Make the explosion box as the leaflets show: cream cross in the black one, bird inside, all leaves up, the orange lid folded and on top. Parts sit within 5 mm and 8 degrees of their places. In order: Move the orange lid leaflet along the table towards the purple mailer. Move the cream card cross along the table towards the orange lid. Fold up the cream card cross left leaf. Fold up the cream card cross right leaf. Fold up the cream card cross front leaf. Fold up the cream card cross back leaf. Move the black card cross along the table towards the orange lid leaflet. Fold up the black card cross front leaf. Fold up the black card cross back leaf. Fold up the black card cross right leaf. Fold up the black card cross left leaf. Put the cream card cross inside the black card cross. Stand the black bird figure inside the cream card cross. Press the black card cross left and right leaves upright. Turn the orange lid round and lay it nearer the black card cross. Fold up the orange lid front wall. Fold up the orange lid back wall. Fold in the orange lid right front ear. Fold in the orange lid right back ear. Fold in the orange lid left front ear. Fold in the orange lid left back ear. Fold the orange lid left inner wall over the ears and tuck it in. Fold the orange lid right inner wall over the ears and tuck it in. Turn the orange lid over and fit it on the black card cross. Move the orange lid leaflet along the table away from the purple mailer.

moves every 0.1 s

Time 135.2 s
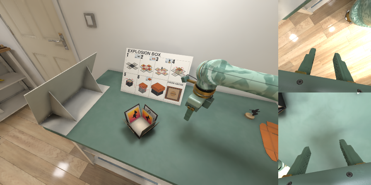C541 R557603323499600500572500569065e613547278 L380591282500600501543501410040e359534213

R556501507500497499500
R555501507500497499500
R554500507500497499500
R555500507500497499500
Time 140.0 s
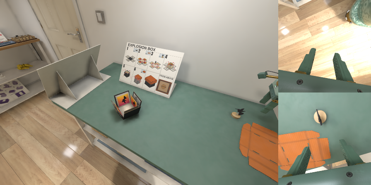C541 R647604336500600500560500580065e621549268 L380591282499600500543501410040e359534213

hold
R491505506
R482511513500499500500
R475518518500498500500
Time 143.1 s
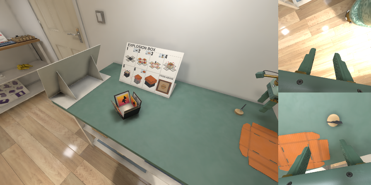C541 R645604337500600500558499582065e621550268 L379591282499600500543501410040e359534213

hold
hold
hold
R501500503501492499500
R501500507501483498500
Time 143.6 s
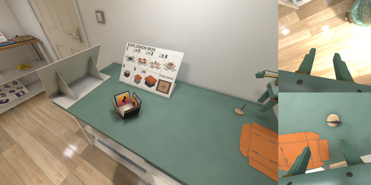C541 R646604338501600501554499584065e620550269 L379591282499600500543501410040e359534213

R501500510502475496500
R501500513502470495500
R502500514502467493500e496498507
R502500515502467493500
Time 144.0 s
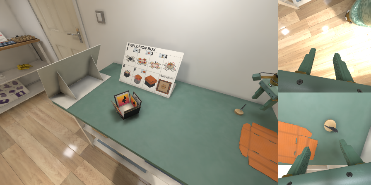C541 R646605343506600505516494599065e618550272 L379591282499600500543501410040e359534213

R502500514501466493500
R502501514500467493500
R502501515500467492500
R502500514500468491500
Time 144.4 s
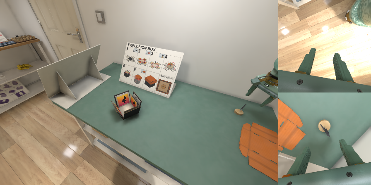C541 R647605349513599510467495594065e615551276 L379591282499600500543501410040e359534213

R502500512499472492500
R502500509499479494500
R501499505500489497500
hold
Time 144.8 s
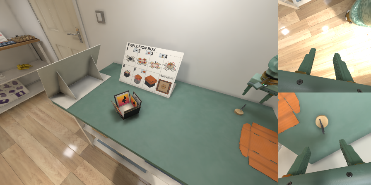C541 R648605353517598513439500579065e613551277 L379591282499600500543501410040e359534213

R500499500500499500500
hold
hold
R495506496501501500500
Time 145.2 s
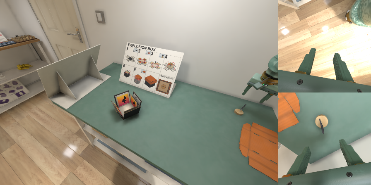C541 R648605353517598513438500579065e613551278 L379591282499600500543501410040e359534213

R489514492501502499500
R487523490500503499500
R489527492500502500500
R495528496
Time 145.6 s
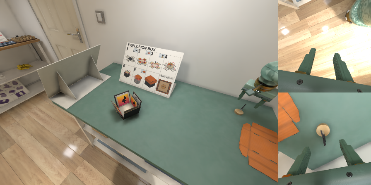C541 R643614350519597514441500581065e617556272 L379591282500600500543501410040e359534213

R501527499
R503523501
R502517502
R501509501
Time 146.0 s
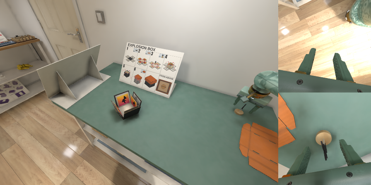C541 R643623350518597513441500581065e615560273 L379591282499600500543501410040e359534213

hold
hold
hold
R501499500500501500460
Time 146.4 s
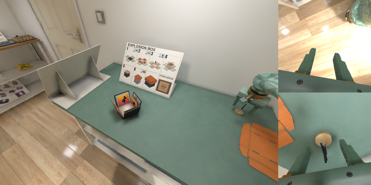C541 R643624350518597514441500581065e615560274 L379591282499600500543501410040e359534213

R500499500500501500460
R500499499500500500460
R500499499500500500475
hold
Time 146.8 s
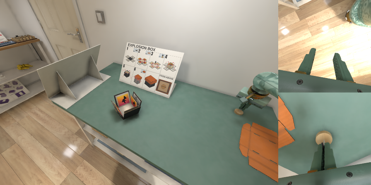C541 R643624350518597513442500581002e615560274 L379591282499600500543501410040e359534213

hold
hold
hold
R500492499
R500479499
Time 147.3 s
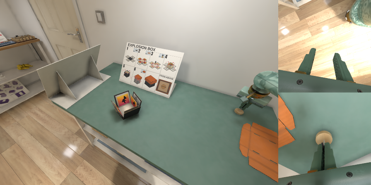C541 R644622350519597513442500581003e615560273 L379591282499600500543501410040e359534213

R500464500e507482496
R500453499
R500450499
R500458499
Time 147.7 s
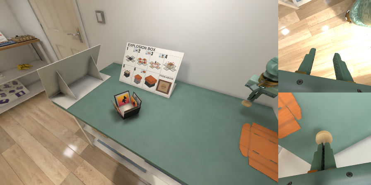C541 R644603350519597514442500581003e618552272 L379591282499600500543501410040e359534213

R500471500
R500487500
hold
hold
R500500499
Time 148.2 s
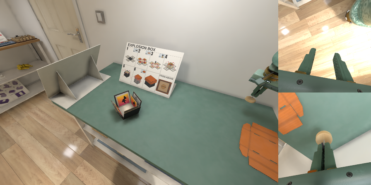C541 R643598350519597513442500581003e618549272 L379591282499600500543501410040e359534213

hold
hold
R486500497500504501500
R471500495500508501500
R457500493500512502500
